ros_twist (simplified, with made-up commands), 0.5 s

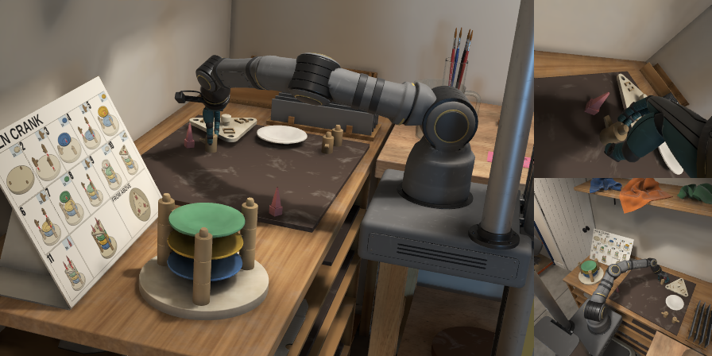R 612 -222 909, 0 -1 -100, 23 -97 1, 39, tips 13 14 104, 18 65 105, 4 65 105. Base. Camera -5 1542 1589, 24 -89 -39, -96 -28 6

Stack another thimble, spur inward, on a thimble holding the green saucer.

twist: {linear: {x: 0.000, y: 0.000, z: -0.006}, angular: {x: 0.00, y: 0.00, z: 0.00}}
gripper: {position: 0.026}
thumb: {thumb_x: 0.000, thumb_y: 0.018, thumb_z: 0.000}
index: {index_x: 0.000, index_y: -0.016, index_z: 0.000}
middle: {middle_x: 0.000, middle_y: -0.016, middle_z: 0.000}
cmd_vel: {linear: {x: 0.000, y: 0.000}, angular: {z: 0.000}}
